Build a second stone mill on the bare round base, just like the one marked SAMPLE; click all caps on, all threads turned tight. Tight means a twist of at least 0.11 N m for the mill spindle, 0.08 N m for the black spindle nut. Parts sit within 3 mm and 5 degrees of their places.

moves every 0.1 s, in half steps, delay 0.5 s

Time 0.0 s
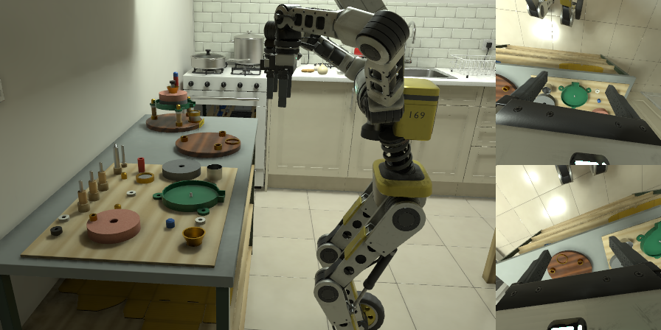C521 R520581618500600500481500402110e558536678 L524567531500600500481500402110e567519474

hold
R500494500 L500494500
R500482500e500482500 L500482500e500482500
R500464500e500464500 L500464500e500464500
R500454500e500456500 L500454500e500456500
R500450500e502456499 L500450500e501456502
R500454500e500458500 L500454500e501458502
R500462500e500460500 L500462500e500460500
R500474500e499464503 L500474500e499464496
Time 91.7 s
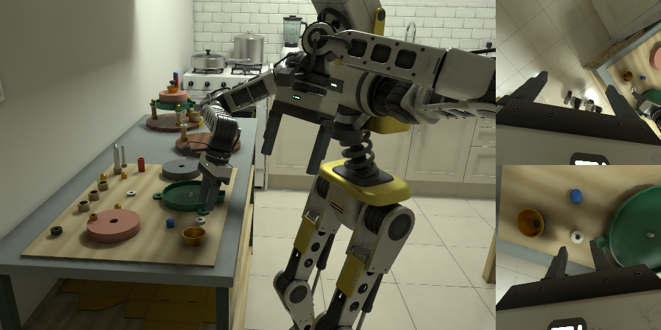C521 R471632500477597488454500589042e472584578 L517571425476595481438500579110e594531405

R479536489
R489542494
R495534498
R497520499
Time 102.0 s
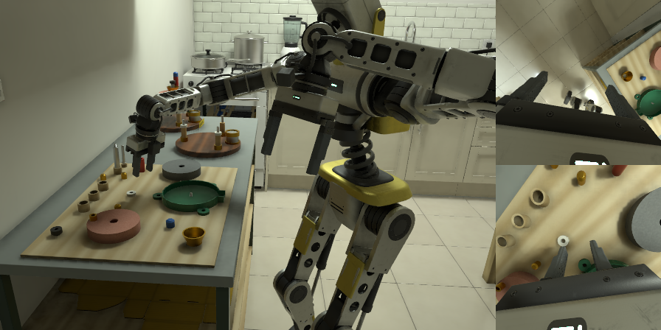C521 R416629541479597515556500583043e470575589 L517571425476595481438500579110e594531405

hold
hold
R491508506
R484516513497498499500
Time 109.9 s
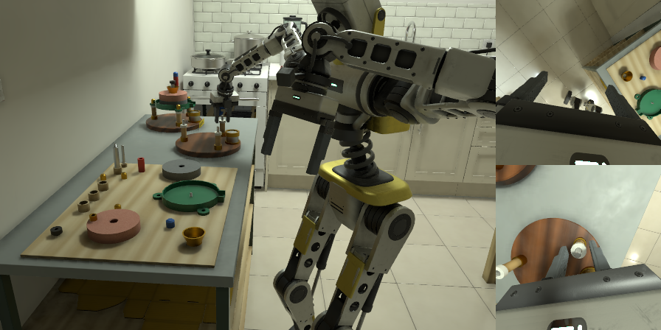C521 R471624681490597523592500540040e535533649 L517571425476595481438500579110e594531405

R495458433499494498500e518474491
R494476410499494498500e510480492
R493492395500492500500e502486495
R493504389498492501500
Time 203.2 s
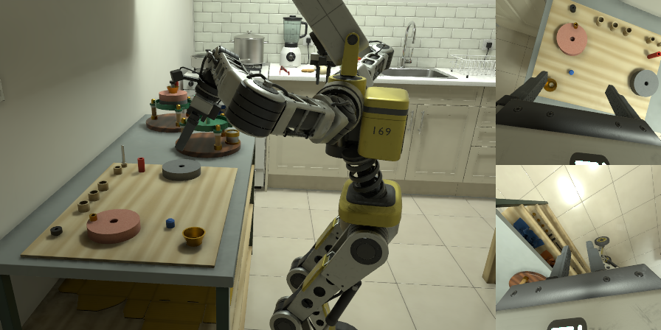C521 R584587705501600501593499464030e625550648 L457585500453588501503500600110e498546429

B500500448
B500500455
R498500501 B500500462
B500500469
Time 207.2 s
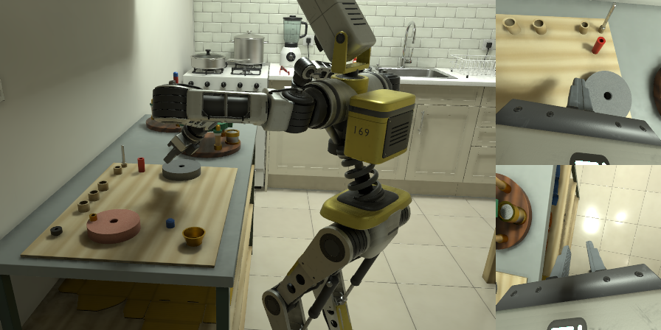C521 R535608638485590540593499536030e603569654 L433625564437574524536500593000e455559485

R396518459507470508500
R396518459506472509500
R396516459506472509500
R398516459506470509500
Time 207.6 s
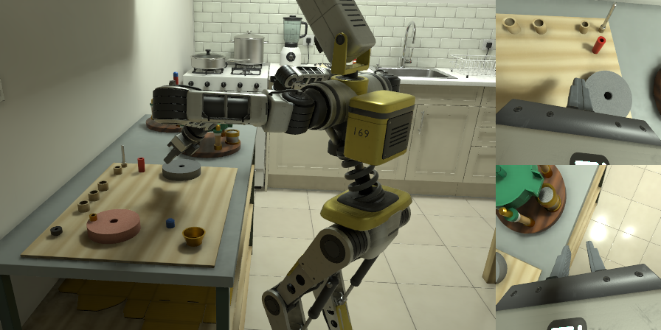C521 R515611630475587541585499553030e588570652 L433625564437574524536500593000e455560485

R395518458504470509500
R395518458504472509500e446506457
R398518459504472509470
R400520460504472509500
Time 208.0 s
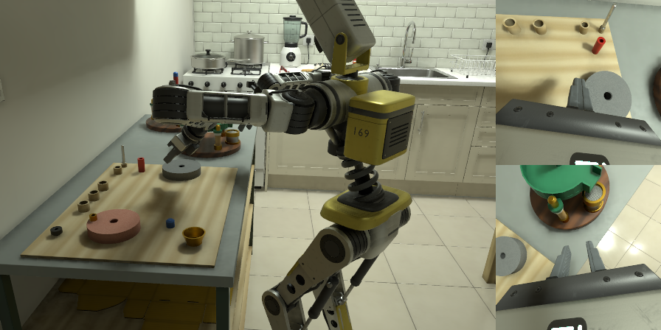C521 R493614622462583540571499570030e572572646 L433625564437574524536500593000e455559485

R405524462504474509500
R424522470501478508500
R446522478500484506500
R470518488500490504500
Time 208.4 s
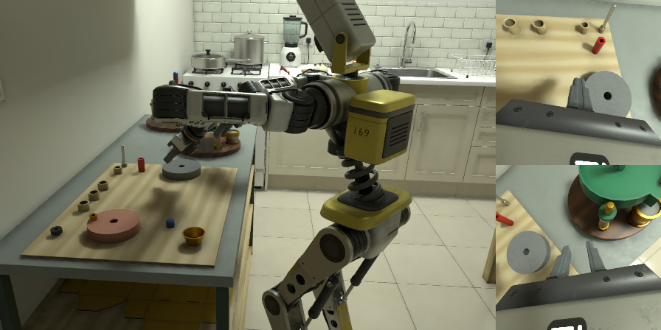C521 R467618611448579533552499585015e555573634 L433625564437574524536500593000e455559485

R486514497
R496510500
hold
hold
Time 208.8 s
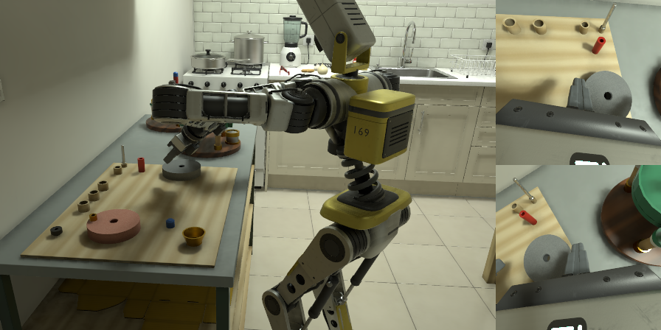C521 R451623605440575526539499592000e548576626 L433625564437574524536500593000e455559485

hold
R500516500 L501516502
R499532498499500503500 L501534504
R499546496 L500546504
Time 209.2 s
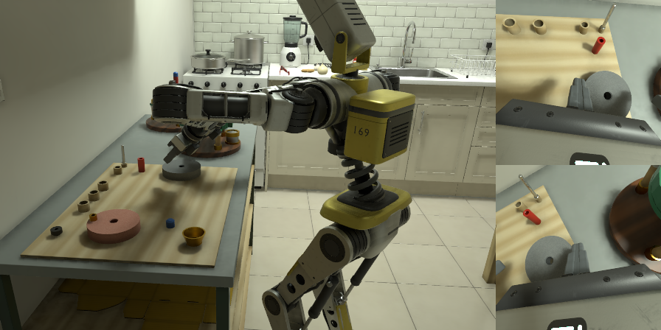C521 R448625604438574524536500593000e547578623 L433625564437574524536500593000e455559485

R499550498 L501548504
R499540496 L501540504
R500526496 L502528506499500498500
R498512490 L504514509
R495504487 L505504513
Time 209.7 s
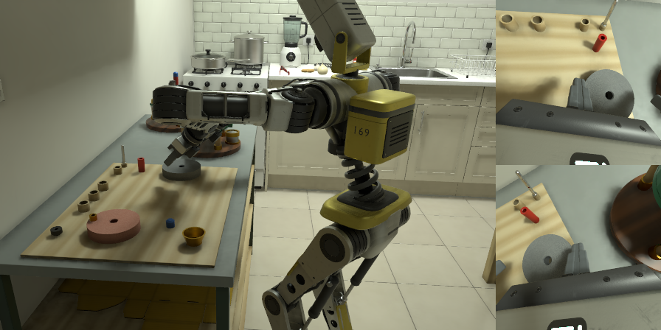C521 R448628603437574524536500593000e547580622 L434629565437574524536500593000e454560486

R495500487 L505500513
R496500491 L504500511
R496500489
hold
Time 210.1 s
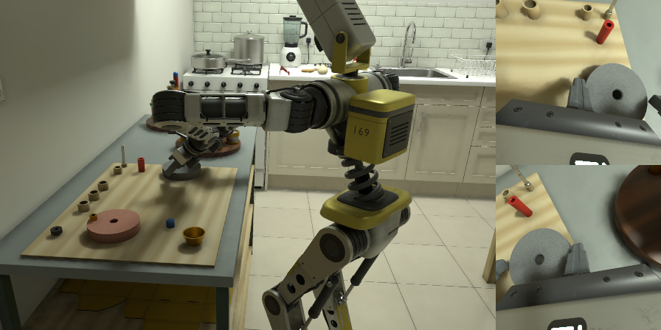C521 R448637603437574524536501593000e547585620 L434638566438575524536500593000e453564491

hold
R496480491 L504480509
R496458491 L504456509
R496426489 L504426509e505468485
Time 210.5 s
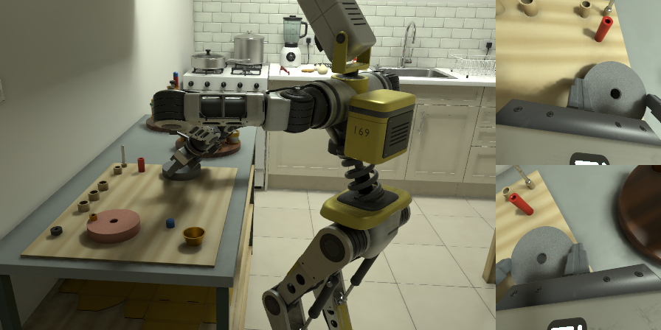C521 R447638601437574525537500593000e546585619 L434638567437575523535501594000e453564493

R497410488 L506410509e506462483
R497404488 L504404509e508466482
R498404490 L504404509e509466479
R498404494498500501500 L504404516503506501500
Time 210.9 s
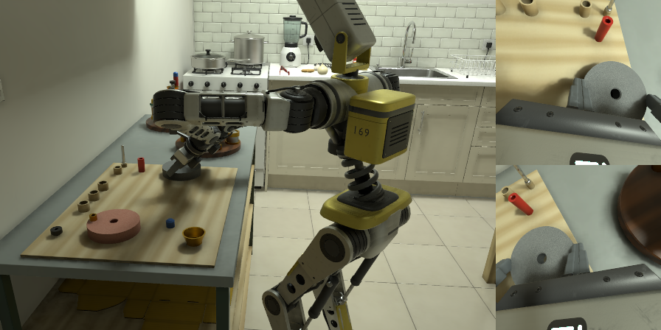C521 R447636602438574525537499593000e546583619 L434636567438575522535501594000e453562492

R499406503499502503500 L501404525503508503500
R501412514497506503500 L498410539505512502500
R503418529497510503500 L496418555504516500500
R502428542497514503500 L494428571503520501500
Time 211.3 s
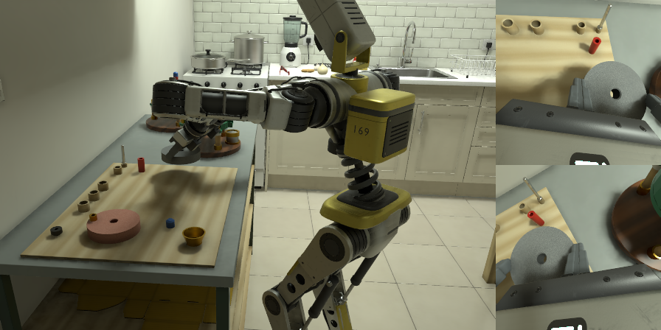C521 R447619602438574525537499593000e545574622 L434619568438575522535501594000e455555488

R504440552497518503500 L492438583503524501500
R506452560499520503500 L491450592505526502500e501474551
R506460564499520503500 L493458597505526502500
R505466567499522503500 L492466600504528500500
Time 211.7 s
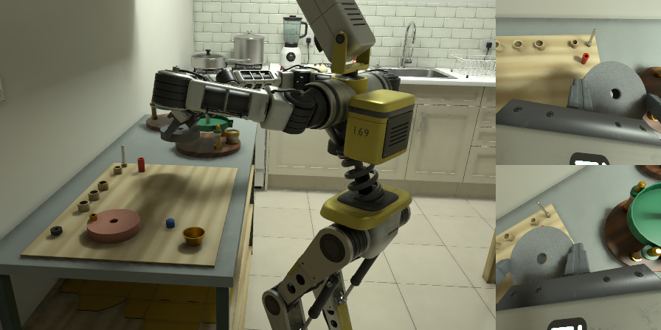C521 R448601606439574528542499591000e546565623 L433601572439575525539501592000e456549489

R506472569499524503500 L494470604504530500500
R505474567499524503500 L494472604504530500500
R505472567499522503500 L496470605504528500500
R505472567499522503500 L496472605504528500500
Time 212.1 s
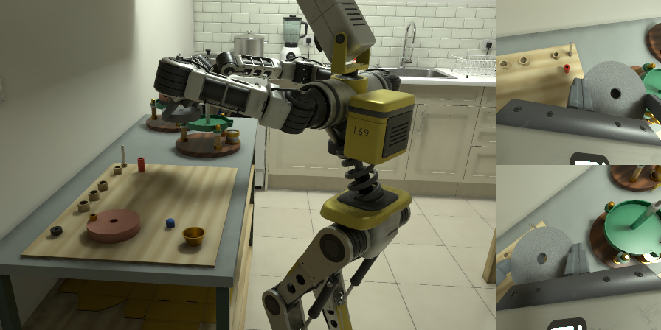C521 R449591618444574536553499585000e547561624 L430591587443575533551501586000e456545497

R504474565499522503500 L497472602505528502500
R502476553499520503500 L500474586505524502500
R499480537499514503500 L503478568504520500500e519502553
R497484520500508504500 L505482545504514500500
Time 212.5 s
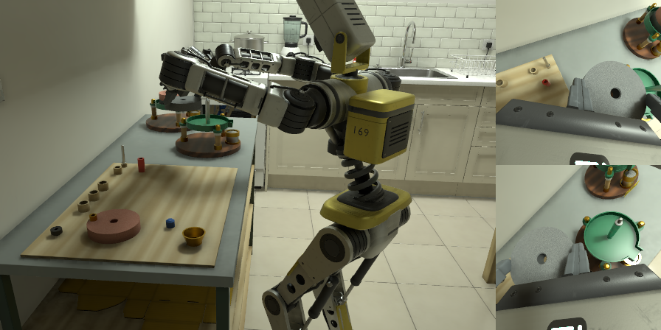C521 R451586634451574546568499574000e548558625 L427587607450576543566501575000e456544511

R497486508500504504500 L507486529503510501500
R496488500 L509488518
L510488509
hold
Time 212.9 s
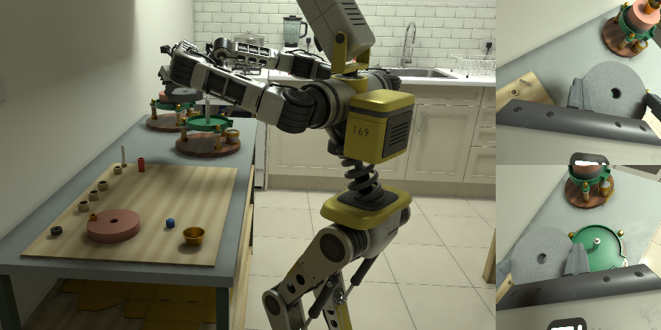C521 R453583650460575553579499561000e546555622 L425583627458575551578501563000e460546528

hold
R509492505 L524490518
R524492518 L540492531
R538494532 L554492545
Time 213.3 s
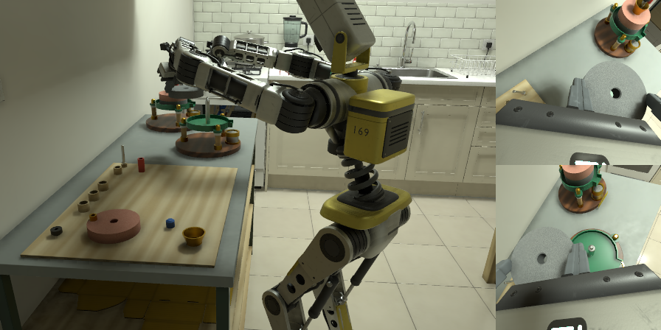C521 R454582654463574555583500556000e545554621 L424582633461575553581501558000e462546534

R544494534 L558492550
R544496536 L560492549
R544498536 L562496549
R540502531 L556500544e526494533
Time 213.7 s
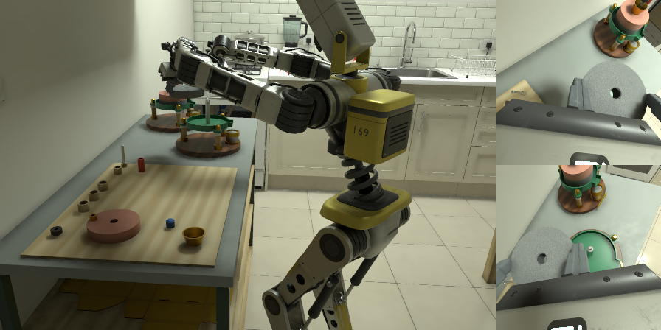C521 R456581657462574555582500557000e548555625 L427582635461575553581501558000e463546536

R531504524 L548506539
R515510511 L533508524
R504514499 L521514511
R497514493 L513514506
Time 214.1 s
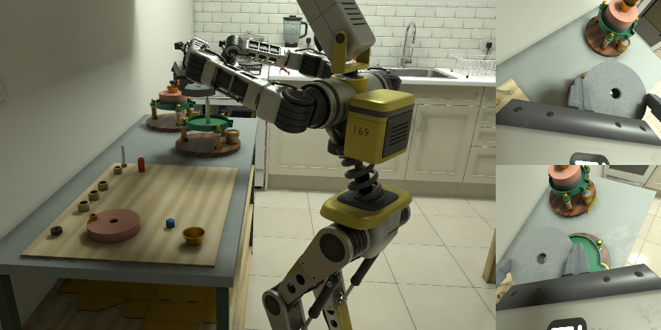C521 R466582665462574555583500557000e556556634 L436582644461575553581502558000e467546542

R494514491 L511514506
R494514491 L511514506
R494514491 L510514504
R494510491 L512510504
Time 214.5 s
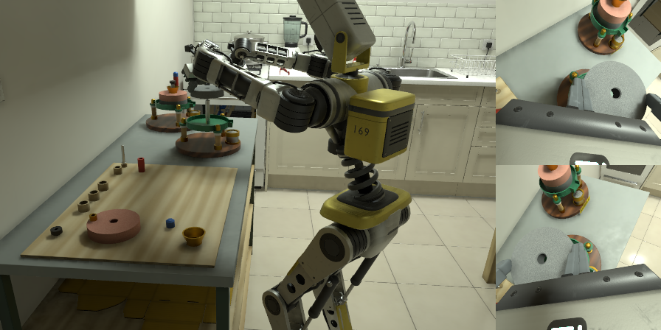C521 R472586671462574555583500556000e564558641 L443586649461575553581502558000e471547548

R494506491 L512506504
L510500504
hold
hold
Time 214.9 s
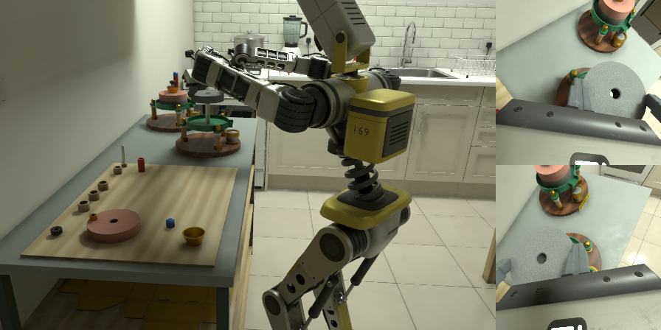C521 R472590671463574555583500556000e564560641 L443590650461575553581502558000e471548548

hold
R493510494 L512510504
R493528492 L512528504
R494544491 L510546504
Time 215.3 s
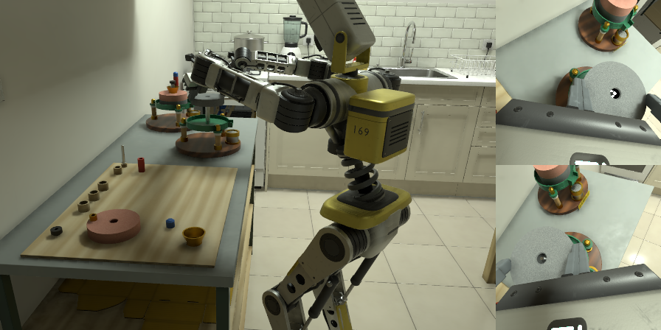C521 R472593671463574555583500556000e565562642 L442593650461575553581501558000e470550548

R494548491 L511550506
R494552491 L510552504e499520503
R494548491 L510548504
R494538491 L512538504
R495522493 L512524504
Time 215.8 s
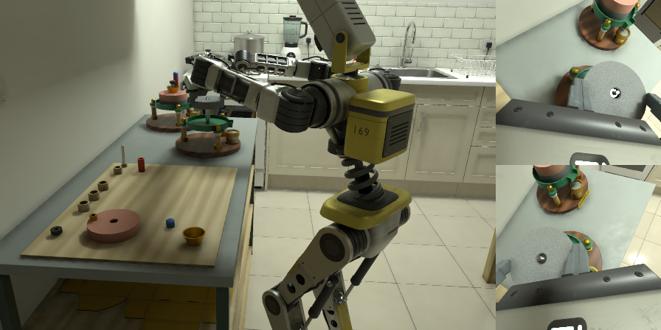C521 R472597671463574555583500556000e565564642 L443597649461575553581502558000e470552548

R494512491 L511512506
R495506493 L510506504
R501498497 L502496499
R510490503 L495490493
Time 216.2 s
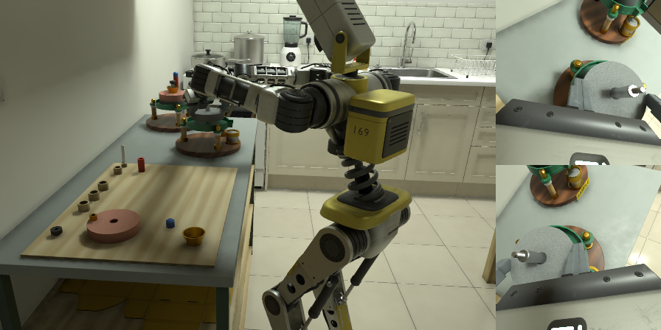C521 R472609670463574555582500557000e565570642 L442609650461575553581501558000e469557549

R508476503 L493476494
R505464502 L497466497
R503462497 L499466498
R504464488499496498500 L497470493499498498500
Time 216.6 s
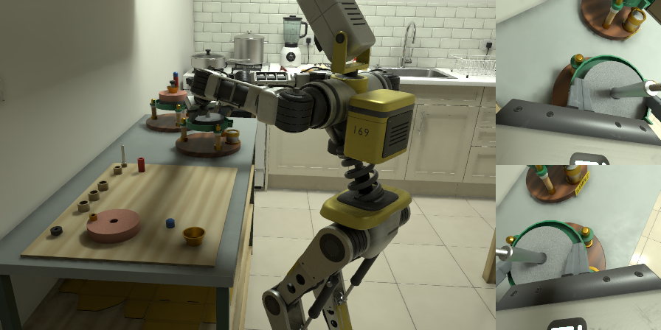C521 R472614671462574555582500557000e566572642 L443614649461575554581501558000e469560549

R509472464496488495500 L489472477497492497500
R514478443493484494500 L480476461497486497500
R514486443494484496500 L481484458497486497500e488476475
R512494454494486496500e512488508 L484490465497490497500
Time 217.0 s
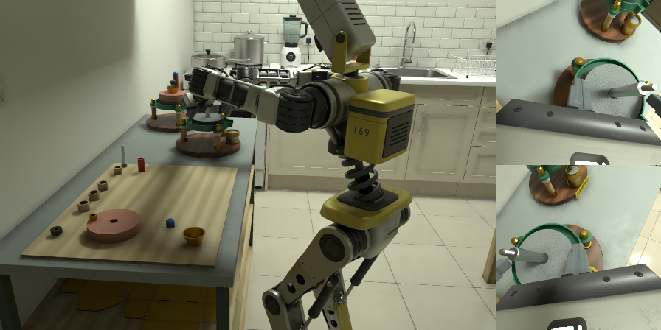C521 R474608671461574555582501557000e567570643 L442609649462575555582500557000e468557547

R510498470496490495500 L489494477497492497500
R504498483 L493496488
R502500493499498498500 L496500495497498499500
R499500498498498501500 L499500498
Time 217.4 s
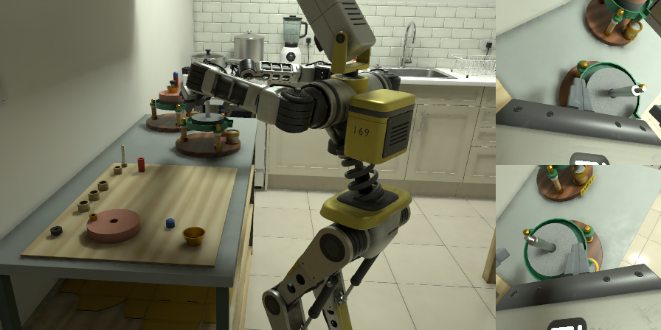C521 R476603664459576550578500563000e569567645 L440604644460576551579500562000e466554544

hold
R500500500500500500500 L500500500
hold
B500500505
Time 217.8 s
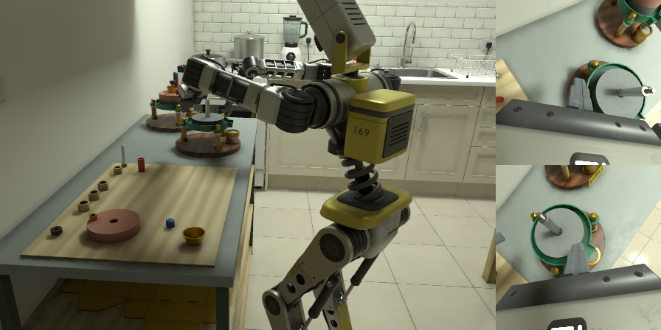C521 R478602656457579545573500569000e571566646 L437602639458578547575500566000e465551541

B500500514
B500500524
B500500533
R499500498 L499500498 B500500542
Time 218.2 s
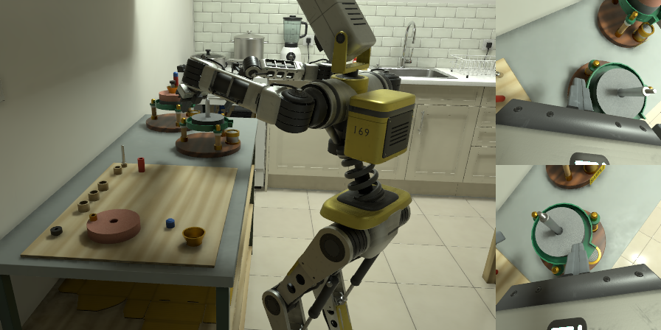C521 R477602656457579544572501569000e572566646 L437602638458578547575500566000e465551541

L499500496 B500500550
R497500497 B500500557
B500500563
L500500500 B500500569
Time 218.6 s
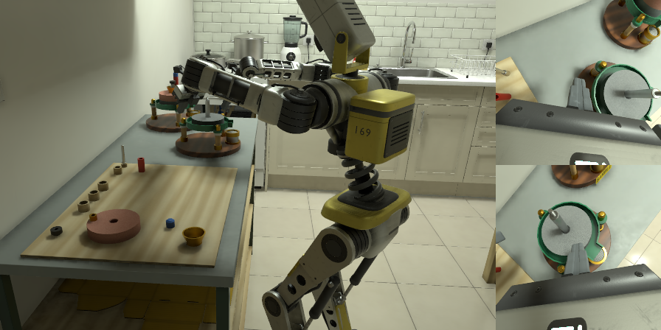C521 R473602652455579542569501572000e567566646 L433602633457578545572500569000e465551537

B500500574
L499500498 B500500578
B500500579
B500500580
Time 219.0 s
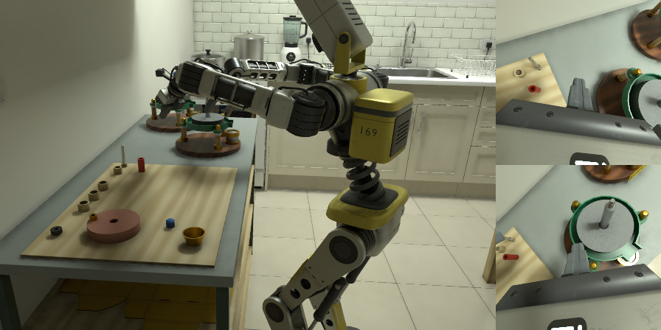C521 R456602636450579535558500581000e550566643 L419602610450578538561500579000e465551520

B500500580
B500500579
B500500576
B500500572
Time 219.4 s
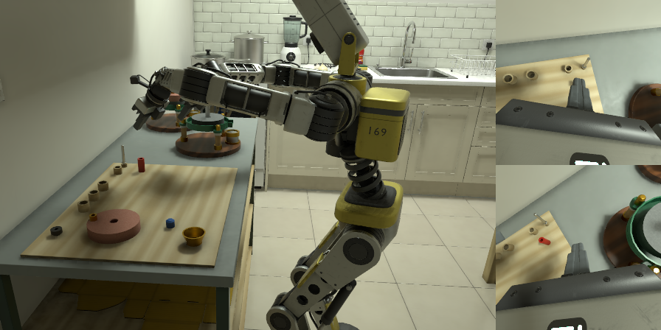C521 R436602606443579523539500592000e526566634 L406602574443578526542500591000e470551496

B500500567
B500500561
L501500502 B500500554
B500500546
